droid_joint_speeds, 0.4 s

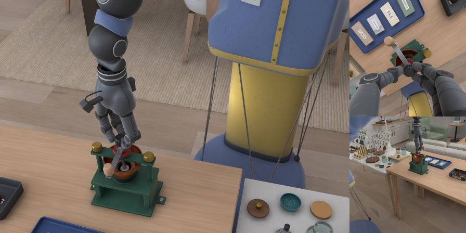R joints 130 31 -129 109 -64 26 -81, 741 -186 223, 0 1 -100, -45 -89 0, 19, tips 0 -21 176, 15 20 178, -15 20 178. Torso joints 582. Camera 1332 227 925, -68 -31 -67, -41 91 0

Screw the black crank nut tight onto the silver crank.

[-0.12, 0.07, 0.19, -0.03, -0.19, -0.06, 1.80, 0.98, 0.000, 0.000, 0.000, 0.000, 0.000, 0.000, 0.000, 0.000, 0.000, -0.001]
